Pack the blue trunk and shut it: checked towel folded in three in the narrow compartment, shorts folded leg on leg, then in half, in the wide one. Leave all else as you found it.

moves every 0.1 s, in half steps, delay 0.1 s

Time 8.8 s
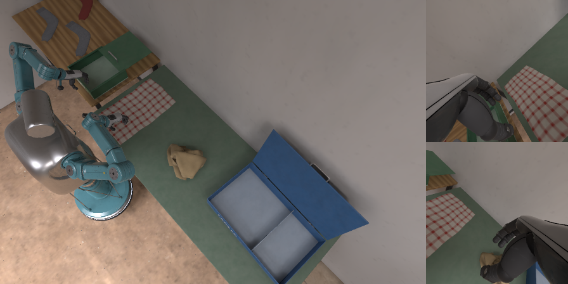C566 R385849430500600500572500569049t515515624i521579626m504580625e408810352 L323849494500600500428500431050t515486624i521421625m504420625e250816522

hold
hold
hold
hold
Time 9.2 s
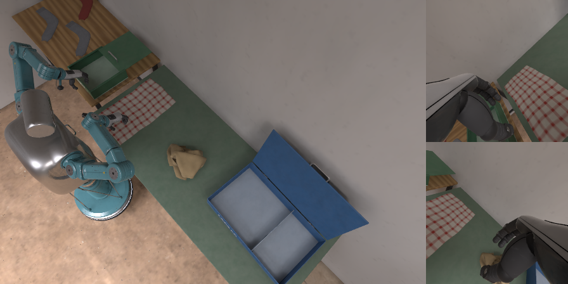C566 R385849430500600500572500569049t515515624i521579626m504580625e408810352 L323849494500600500428500431050t515486624i521421625m504420625e250816522

hold
R505498499
R511496497504502500500
R516492496507504500500e495504476
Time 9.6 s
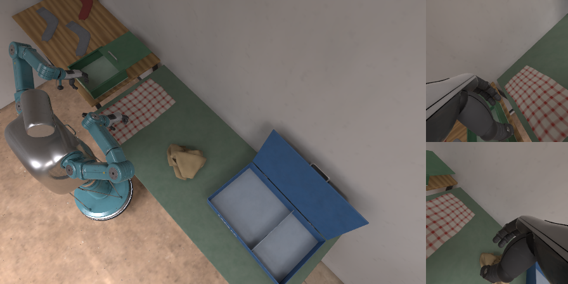C566 R386849430500600501573499569049t515515624i521579626m504580625e408811351 L323849494500600500428500431050t515486624i521421625m504420625e250816522

R525488494510506499500e492502467
R530484492513508498500e494508459
R536482491517508499500e493514454
R542482488520508498500e491522445
